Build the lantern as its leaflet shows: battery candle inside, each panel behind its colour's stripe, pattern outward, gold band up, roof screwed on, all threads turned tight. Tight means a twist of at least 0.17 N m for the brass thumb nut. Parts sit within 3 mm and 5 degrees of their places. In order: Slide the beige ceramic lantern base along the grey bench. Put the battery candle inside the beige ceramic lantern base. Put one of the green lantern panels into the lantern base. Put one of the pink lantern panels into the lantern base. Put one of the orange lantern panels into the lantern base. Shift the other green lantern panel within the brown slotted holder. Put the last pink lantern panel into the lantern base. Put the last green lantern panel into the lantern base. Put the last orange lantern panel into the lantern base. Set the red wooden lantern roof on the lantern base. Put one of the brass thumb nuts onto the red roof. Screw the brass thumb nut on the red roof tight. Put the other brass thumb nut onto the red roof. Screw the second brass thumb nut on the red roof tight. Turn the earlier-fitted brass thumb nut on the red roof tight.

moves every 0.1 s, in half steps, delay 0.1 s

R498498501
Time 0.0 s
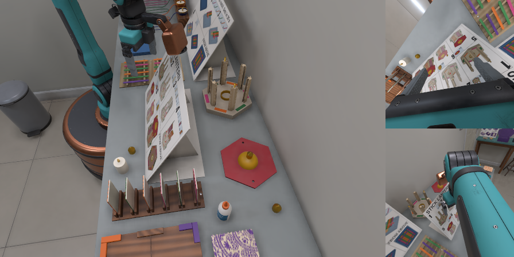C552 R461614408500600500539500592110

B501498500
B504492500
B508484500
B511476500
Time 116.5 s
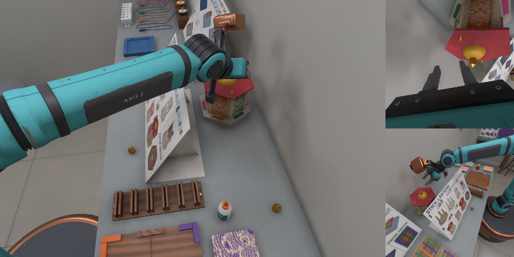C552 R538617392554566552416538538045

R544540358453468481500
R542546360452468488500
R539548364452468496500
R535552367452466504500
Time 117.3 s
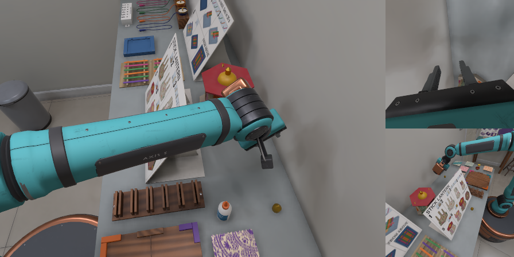C552 R553635343543585531419551472045

R524568390459464530500
R520570395461464534500
R517574406463464536500
R513576418468466536500
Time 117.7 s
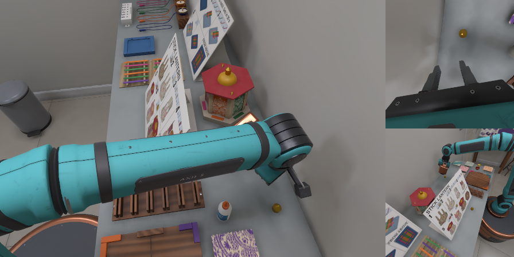C552 R558647323522596516423527443045

R508570441474472531500
R503560462482482522500
R499536482490490513500
hold
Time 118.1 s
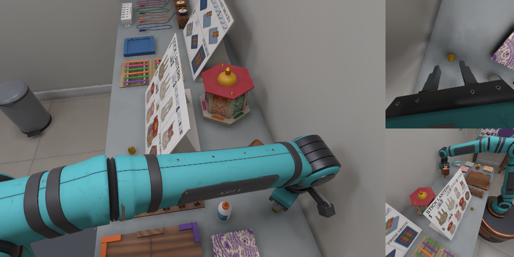C552 R560660311502600502432503427045

hold
hold
hold
R497516500
R499534499
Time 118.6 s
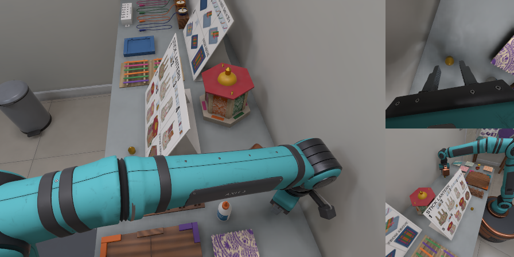C552 R560662310500600500433500425045

R499546499
R499542499
R497526500
R497510500
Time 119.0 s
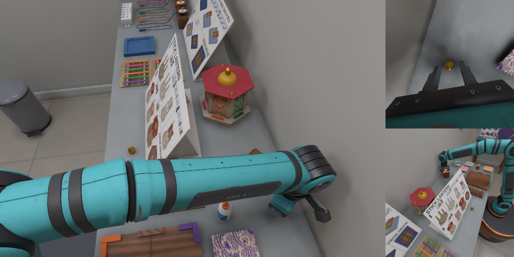C552 R560669310500600500433500426045

hold
hold
R499498499500500500460
R499498499500500500460
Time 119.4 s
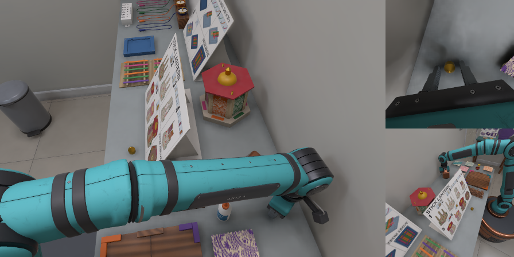C552 R560671310500600500433500426045

R499498499500500500460
R497496500500500497476
hold
hold
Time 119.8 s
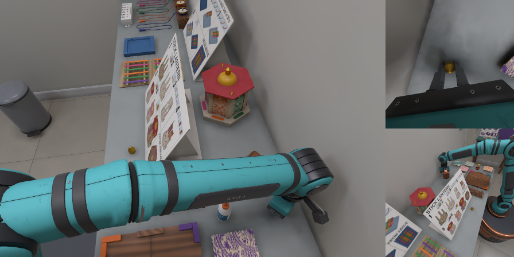C552 R560671310500600500433500426024

R499496499500500500500
hold
hold
hold
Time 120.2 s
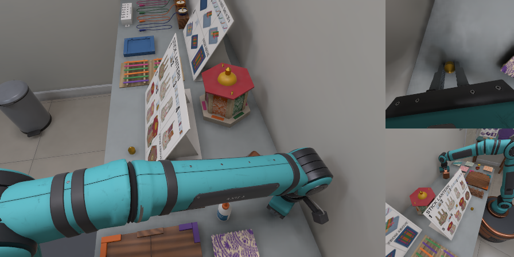C552 R560671310500600500433500426024

R499468501
R498438504502500496500
R499404520506492486500
R501390537511484477500
R500386558514474467500
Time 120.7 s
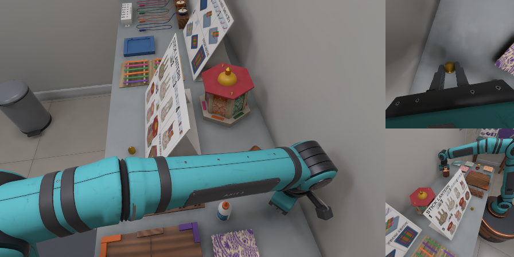C552 R560663311503600501434503425024

R500392572512468461500
R496400585509462458500
R493406595507460460500
R486414604504458461500
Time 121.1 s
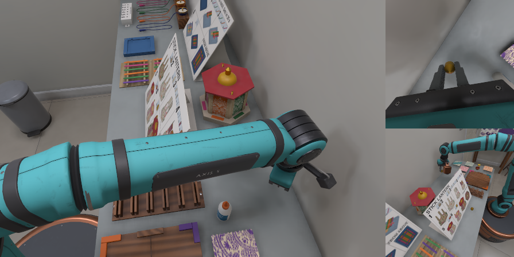C552 R560643323523597511452521415024

R479418613500458465500
R468424620492456471500
R463430626486456479500
R455440628482454489500
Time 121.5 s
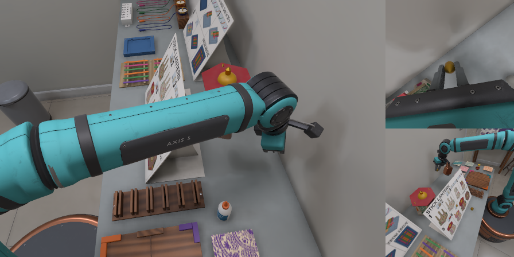C552 R557629343540590518481528406024

R449450629478454498500
R444460625476456508500
R441472621473458516500
R438484611473458525500
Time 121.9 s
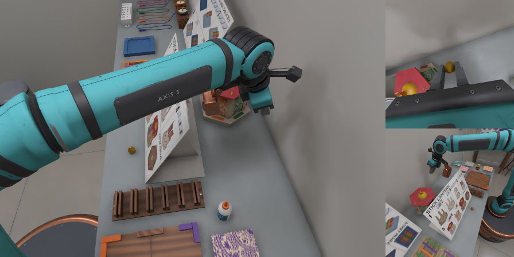C552 R549620366538591517510515402024

R436496604472458531500
R436508592474462537500
R442520578476466539500
R457532554481474534500
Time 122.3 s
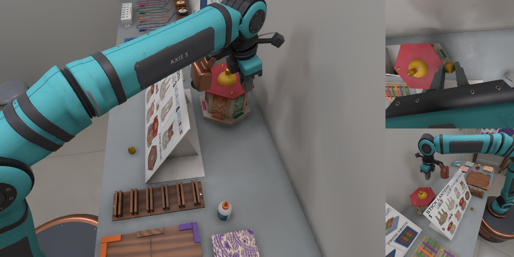C552 R538618386518598508533502406024

R468538534488482523500
R482528514494490513500
hold
hold
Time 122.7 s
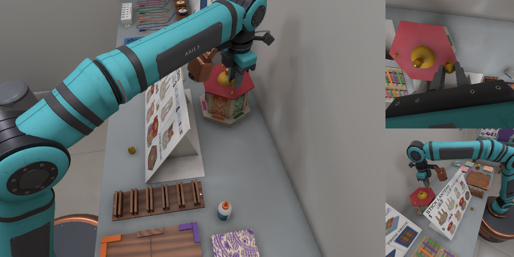C552 R532625394501600500545500411024

hold
R498514499
R498530499
R498534499
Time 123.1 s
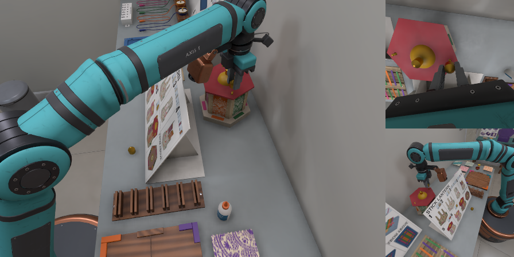C552 R532627394500600500546500411024

R498526499
R498520499
R498518499
hold
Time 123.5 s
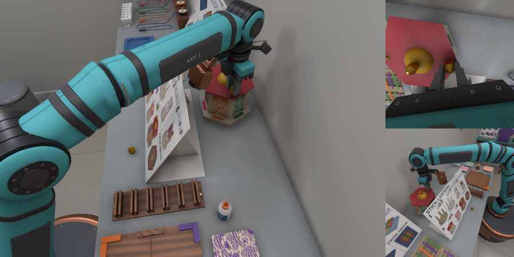C552 R532632394500600500546500411024

R496504498
hold
hold
R498500499500522500500
R498500499500548500500
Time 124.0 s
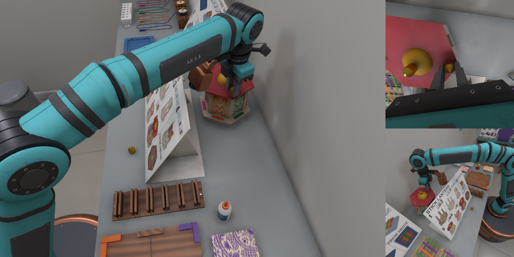C552 R532633394500600500546500411024

R498500499500582500500
R498500499500604500500
R498500500502618500500
R498500498502624500500
